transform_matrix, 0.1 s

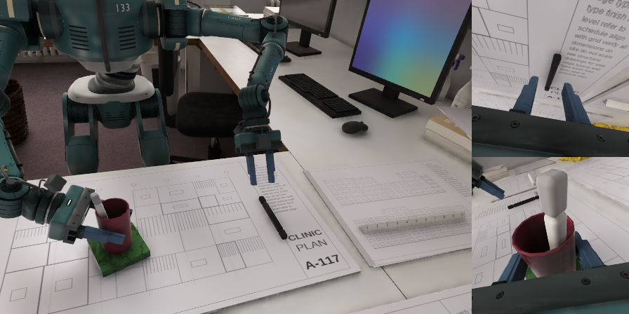R 664 5 80, 25 92 -32, 97 -26 1, 62. L 577 348 77, 58 0 -82, 0 100 1, 38. Camera 1194 34 597, -78 30 -56, 31 95 8
right matrix: 0.073 0.966 0.247 0.664 0.310 -0.257 0.915 0.005 0.948 0.010 -0.318 0.080; gripper: 0.062
left matrix: -0.818 0.002 0.576 0.577 0.005 1.000 0.003 0.348 -0.576 0.005 -0.818 0.077; gripper: 0.038

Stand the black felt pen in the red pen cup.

right matrix: 0.073 0.966 0.247 0.664 0.312 -0.257 0.915 0.004 0.947 0.010 -0.320 0.080; gripper: 0.056
left matrix: -0.818 -0.011 0.576 0.584 -0.006 1.000 0.010 0.349 -0.576 0.005 -0.818 0.066
